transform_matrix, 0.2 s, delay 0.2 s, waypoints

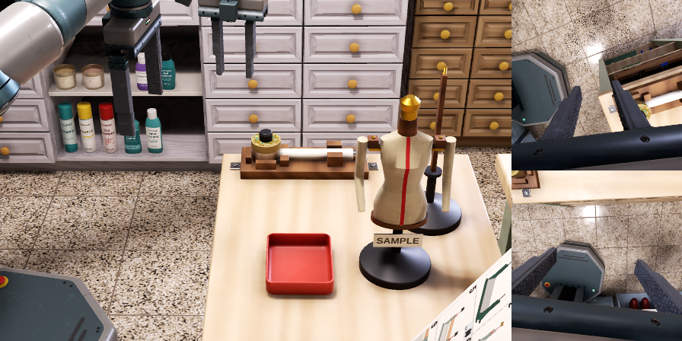R 503 -141 255, 0 0 -100, 0 -100 0, 128. L 569 212 155, -1 0 -100, 100 -1 -1, 50. Camera 958 -1268 924, -19 81 -55, 98 22 -2
right matrix: 1.000 0.000 -0.002 0.503 0.000 -1.000 -0.003 -0.141 -0.002 0.003 -1.000 0.255; gripper: 0.128
left matrix: 0.013 1.000 -0.007 0.569 1.000 -0.013 0.004 0.212 0.003 -0.007 -1.000 0.155; gripper: 0.050

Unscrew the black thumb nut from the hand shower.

right matrix: 1.000 -0.001 -0.002 0.503 -0.001 -1.000 -0.001 -0.141 -0.002 0.001 -1.000 0.256
left matrix: 0.793 0.610 -0.002 0.633 0.610 -0.793 0.001 0.134 -0.001 -0.002 -1.000 0.132
